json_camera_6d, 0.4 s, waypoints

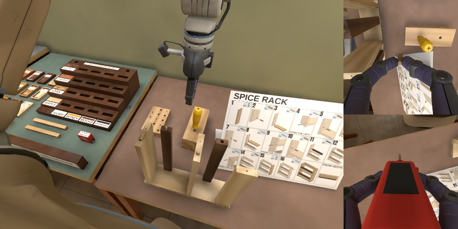R 385 177 273, 0 67 74, -86 -38 35, 34, tips 0 -27 145, 0 24 146. L 53 -47 456, 0 66 75, 28 -72 63, 3, tips 0 9 146, 0 -11 147. Base. Camera 617, 0 -67 -74
{"right": {"position": [0.385, 0.177, 0.273], "rotation": [-0.516, 0.636, -0.573, -0.857, -0.381, 0.348], "gripper": 0.034, "thumb": [0.000, -0.027, 0.145], "index": [0.000, 0.024, 0.146]}, "left": {"position": [0.053, -0.047, 0.456], "rotation": [-0.961, -0.210, 0.179, 0.276, -0.722, 0.634], "gripper": 0.003, "thumb": [0.000, 0.009, 0.146], "index": [0.000, -0.011, 0.147]}, "base": [0.000, 0.000, 0.000]}

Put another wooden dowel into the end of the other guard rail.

{"right": {"position": [0.385, 0.177, 0.273], "rotation": [-0.520, 0.637, -0.569, -0.854, -0.383, 0.352], "gripper": 0.020, "thumb": [0.000, 0.012, 0.126], "index": [0.000, -0.028, 0.109]}, "left": {"position": [0.112, 0.022, 0.393], "rotation": [-0.961, -0.203, 0.187, 0.276, -0.718, 0.639], "gripper": 0.000, "thumb": [0.000, 0.003, 0.144], "index": [0.000, 0.000, 0.142]}, "base": [0.000, 0.000, -0.001]}
